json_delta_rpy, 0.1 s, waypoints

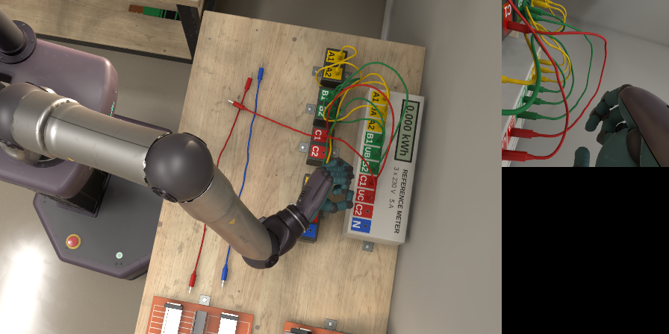R 664 85 185, 89 35 -30, -26 92 30, 10, tips 18 29 107, 18 65 108, 6 43 73, -10 41 63, -22 40 57. Base. Camera 540 -175 1435, -7 19 -98, 96 28 -2

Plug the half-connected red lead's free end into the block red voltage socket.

{"arm": {"position": {"x": -118.4, "y": 48.7, "z": 30.0}, "rotation": {"roll": -1.0, "pitch": 23.8, "yaw": -17.8}, "thumb": {"thumb_x": -0.3, "thumb_y": -0.2, "thumb_z": -0.3}, "index": {"index_x": 0.1, "index_y": -0.2, "index_z": 0.1}, "middle": {"middle_x": 0.2, "middle_y": 0.1, "middle_z": 1.0}, "ring": {"ring_x": 0.0, "ring_y": -0.7, "ring_z": 2.4}, "little": {"little_x": 0.3, "little_y": -0.6, "little_z": 1.2}}, "base": {"forward": 0.1, "left": 0.1, "turn_left": 0.0}}
